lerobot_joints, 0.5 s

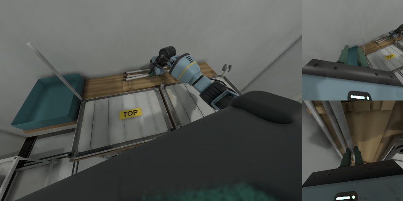R joints 73 27 -36 70 -126 74 111, 680 -241 57, 41 31 -86, -91 10 -40, 12. L joints 61 88 22 115 -75 75 -15, 398 408 557, 87 -37 -34, -49 -75 -43, 26. Torso joints 442. Base. Head -23 54. Camera 161 -28 524, 54 -23 -81, -39 -92 0
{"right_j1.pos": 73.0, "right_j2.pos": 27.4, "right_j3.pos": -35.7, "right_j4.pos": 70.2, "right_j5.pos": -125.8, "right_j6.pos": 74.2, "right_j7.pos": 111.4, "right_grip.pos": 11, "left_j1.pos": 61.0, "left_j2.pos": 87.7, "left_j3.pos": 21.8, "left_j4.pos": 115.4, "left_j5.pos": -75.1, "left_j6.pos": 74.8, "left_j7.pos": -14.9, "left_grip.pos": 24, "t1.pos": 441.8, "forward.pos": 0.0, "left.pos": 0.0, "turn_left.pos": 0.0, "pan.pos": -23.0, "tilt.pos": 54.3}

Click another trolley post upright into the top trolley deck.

{"right_j1.pos": 66.8, "right_j2.pos": 31.8, "right_j3.pos": -37.4, "right_j4.pos": 94.5, "right_j5.pos": -126.5, "right_j6.pos": 66.9, "right_j7.pos": 99.4, "right_grip.pos": 0, "left_j1.pos": 61.0, "left_j2.pos": 87.7, "left_j3.pos": 21.8, "left_j4.pos": 115.5, "left_j5.pos": -75.1, "left_j6.pos": 74.8, "left_j7.pos": -14.8, "left_grip.pos": 24, "t1.pos": 441.7, "forward.pos": 0.0, "left.pos": 0.0, "turn_left.pos": 0.0, "pan.pos": -23.0, "tilt.pos": 54.3}
